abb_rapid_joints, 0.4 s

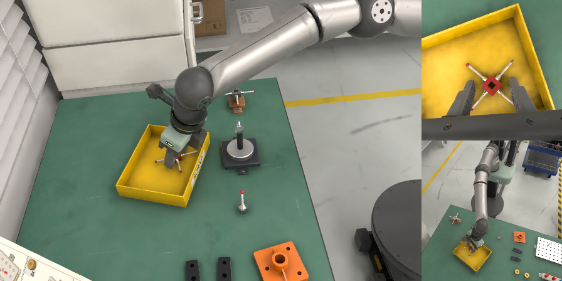R joints -4 70 30 38 -47 66 -119, 809 116 20, 29 -19 -94, -55 -84 0, 49. Torso joints 452. Camera 715 765 696, 2 -71 -70, -99 6 -8
MoveAbsJ [-3.6,70.1,29.7,37.8,-46.5,66.0,-119.2], vmax, fine, tool0;
g_MoveTo 49.5;
Set_torso [451.9];

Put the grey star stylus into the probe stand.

MoveAbsJ [-3.0,66.8,30.1,38.4,-45.5,68.4,-120.3], vmax, fine, tool0;
